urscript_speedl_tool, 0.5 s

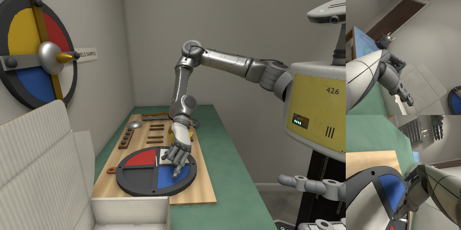R -25 397 575, -54 82 -22, 31 -5 -95, 71, tips 9 -10 133, 16 108 136, 7 47 80, -11 43 71. L 157 203 204, -94 -2 33, 33 9 94, 104, tips 9 10 133, 25 -112 135, 6 -113 135, -11 -113 131. Base. Camera 452, -1 34 94, 100 4 0

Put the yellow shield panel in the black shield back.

speedl(in_tool([-0.028, 0.003, -0.041, 0.00, 0.00, 0.00]), a=5) # right
rq_move(79) # right
set_thumb([0.000, 0.000, 0.000]) # right
set_index([0.000, 0.000, 0.000]) # right
set_middle([0.000, 0.000, 0.000]) # right
set_ring([0.000, 0.000, 0.000]) # right
speedl(in_tool([0.000, 0.000, 0.000, 0.00, 0.00, 0.00]), a=5) # left
rq_move(0) # left
set_thumb([0.000, 0.000, 0.000]) # left
set_index([0.000, 0.000, 0.000]) # left
set_middle([0.000, 0.000, 0.000]) # left
set_ring([0.000, 0.000, 0.000]) # left
set_base([0.000, 0.000, 0.000])
